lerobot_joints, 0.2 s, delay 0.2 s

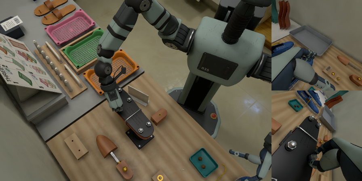R joints 159 23 -29 113 -32 -29 -68, 442 -321 186, 0 -1 -100, 65 76 -1, 5, tips 11 27 104, 14 51 106, 6 38 53, -8 35 48. L joints 145 50 65 111 57 -9 36, 529 156 356, 24 -75 -61, -78 -52 33, 81, tips 13 10 103, 18 -89 104, 3 -89 105, -11 -90 102. Torso joints 673. Base. Camera 775 -75 1093, -43 -21 -88, -43 90 0
{"right_j1.pos": 159.1, "right_j2.pos": 23.3, "right_j3.pos": -29.3, "right_j4.pos": 113.2, "right_j5.pos": -32.4, "right_j6.pos": -29.0, "right_j7.pos": -67.6, "right_grip.pos": 6, "right_thumb_x.pos": 11.5, "right_thumb_y.pos": 27.5, "right_thumb_z.pos": 104.1, "right_index_x.pos": 14.3, "right_index_y.pos": 51.3, "right_index_z.pos": 105.6, "right_middle_x.pos": 5.7, "right_middle_y.pos": 37.8, "right_middle_z.pos": 52.7, "right_ring_x.pos": -8.2, "right_ring_y.pos": 34.8, "right_ring_z.pos": 48.1, "left_j1.pos": 144.8, "left_j2.pos": 50.2, "left_j3.pos": 64.6, "left_j4.pos": 110.9, "left_j5.pos": 57.2, "left_j6.pos": -8.7, "left_j7.pos": 35.8, "left_grip.pos": 100, "left_thumb_x.pos": 12.6, "left_thumb_y.pos": 10.3, "left_thumb_z.pos": 103.3, "left_index_x.pos": 17.8, "left_index_y.pos": -89.0, "left_index_z.pos": 104.3, "left_middle_x.pos": 3.4, "left_middle_y.pos": -89.5, "left_middle_z.pos": 105.3, "left_ring_x.pos": -10.6, "left_ring_y.pos": -90.1, "left_ring_z.pos": 102.1, "t1.pos": 673.3, "forward.pos": 0.0, "left.pos": 0.0, "turn_left.pos": 0.0}

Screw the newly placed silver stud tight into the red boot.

{"right_j1.pos": 164.2, "right_j2.pos": 10.0, "right_j3.pos": -25.6, "right_j4.pos": 130.2, "right_j5.pos": -14.6, "right_j6.pos": 2.0, "right_j7.pos": -25.6, "right_grip.pos": 0, "right_thumb_x.pos": 15.9, "right_thumb_y.pos": 41.9, "right_thumb_z.pos": 99.3, "right_index_x.pos": 15.9, "right_index_y.pos": 35.8, "right_index_z.pos": 99.7, "right_middle_x.pos": 5.7, "right_middle_y.pos": 37.3, "right_middle_z.pos": 53.3, "right_ring_x.pos": -8.2, "right_ring_y.pos": 35.6, "right_ring_z.pos": 47.3, "left_j1.pos": 144.7, "left_j2.pos": 50.1, "left_j3.pos": 64.6, "left_j4.pos": 110.8, "left_j5.pos": 57.2, "left_j6.pos": -8.7, "left_j7.pos": 35.8, "left_grip.pos": 100, "left_thumb_x.pos": 12.6, "left_thumb_y.pos": 10.3, "left_thumb_z.pos": 103.3, "left_index_x.pos": 17.8, "left_index_y.pos": -89.0, "left_index_z.pos": 104.3, "left_middle_x.pos": 3.4, "left_middle_y.pos": -89.5, "left_middle_z.pos": 105.3, "left_ring_x.pos": -10.6, "left_ring_y.pos": -90.1, "left_ring_z.pos": 102.1, "t1.pos": 673.1, "forward.pos": 0.0, "left.pos": 0.0, "turn_left.pos": 0.0}
